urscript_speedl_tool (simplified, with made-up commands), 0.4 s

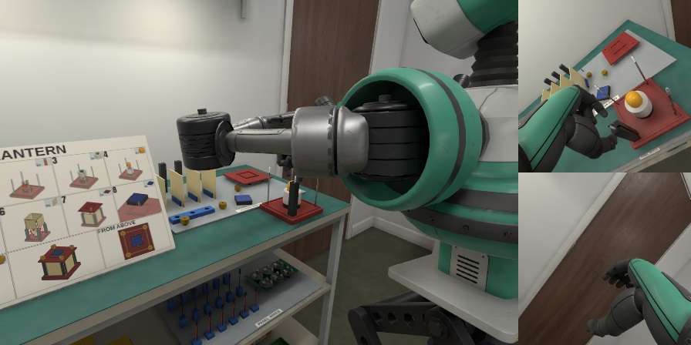R 511 85 1119, -26 77 59, -31 -64 70, 71, tips 15 4 125, 21 90 125, 4 90 125, -12 90 122, -27 91 109. L 112 263 818, -1 100 3, 64 3 -77, 19, tips 15 -23 124, 15 -71 125, 6 -44 74, -10 -40 66, -22 -39 60. Base. Camera 416, 1 30 95, 100 -4 0

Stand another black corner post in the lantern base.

right: speedl(in_tool([0.000, 0.000, 0.000, 0.00, 0.00, 0.00]), a=5)
right: rq_move(65)
right: set_thumb([0.000, 0.000, 0.000])
right: set_index([0.000, 0.000, 0.000])
right: set_middle([0.000, 0.000, 0.000])
right: set_ring([0.000, 0.000, 0.000])
right: set_little([0.000, 0.000, 0.000])
left: speedl(in_tool([-0.093, -0.162, -0.002, -0.02, 0.00, 0.00]), a=5)
left: rq_move(203)
left: set_thumb([0.000, 0.000, 0.000])
left: set_index([0.000, 0.000, 0.000])
left: set_middle([0.000, 0.000, 0.000])
left: set_ring([0.000, 0.000, 0.000])
left: set_little([0.000, 0.000, 0.000])
set_base([0.000, 0.000, 0.000])
